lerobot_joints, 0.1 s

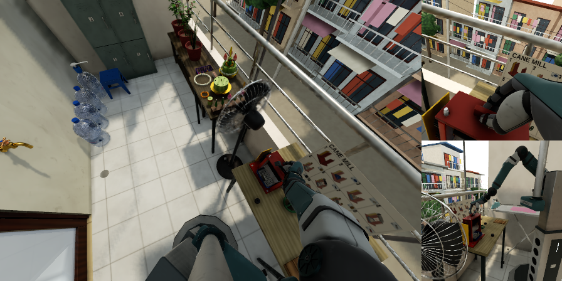R joints -87 43 106 -16 39, 64 631 205, -36 28 -89, 55 83 4, 6, tips 16 36 124, 21 57 125, 4 58 125. Torso joints 753. Base. Head 125 61. Camera -98 228 895, -28 40 -87, 82 57 0
{"j1.pos": -86.6, "j2.pos": 43.3, "j3.pos": 106.2, "j4.pos": -15.8, "j5.pos": 38.8, "grip.pos": 7, "thumb_x.pos": 15.7, "thumb_y.pos": 35.6, "thumb_z.pos": 123.8, "index_x.pos": 21.5, "index_y.pos": 56.6, "index_z.pos": 124.9, "middle_x.pos": 4.3, "middle_y.pos": 57.6, "middle_z.pos": 124.7, "t1.pos": 753.5, "forward.pos": 0.0, "left.pos": 0.0, "turn_left.pos": 0.0, "pan.pos": 125.0, "tilt.pos": 61.0}

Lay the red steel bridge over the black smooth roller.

{"j1.pos": -86.6, "j2.pos": 43.4, "j3.pos": 106.1, "j4.pos": -16.1, "j5.pos": 38.8, "grip.pos": 0, "thumb_x.pos": 20.7, "thumb_y.pos": 58.6, "thumb_z.pos": 113.8, "index_x.pos": 20.1, "index_y.pos": 41.5, "index_z.pos": 118.1, "middle_x.pos": 4.7, "middle_y.pos": 50.3, "middle_z.pos": 121.2, "t1.pos": 753.7, "forward.pos": 0.0, "left.pos": 0.0, "turn_left.pos": 0.0, "pan.pos": 124.9, "tilt.pos": 60.9}
